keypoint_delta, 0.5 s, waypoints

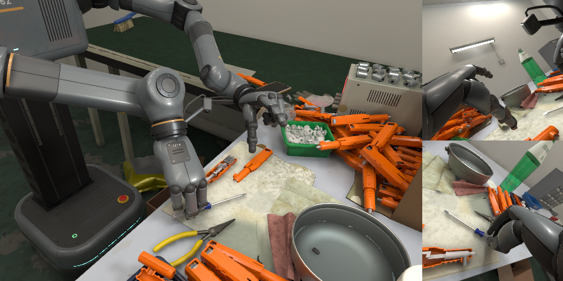R -30 415 378, 1 100 -2, 37 -2 -93, 3, tips 17 38 122, 24 57 123, 6 58 123, -13 40 63. L 135 339 505, 28 53 -80, -32 84 45, 73, tips 33 14 121, 30 -110 121, 6 -40 65, -13 -38 59. Camera 1192, 1 57 82, 100 -2 0

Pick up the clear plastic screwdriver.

R500498500499500504502499496t500496502i500502501m500501502r500500503 L500500500499504502501496498t500500500i500500500m500500500r500500500
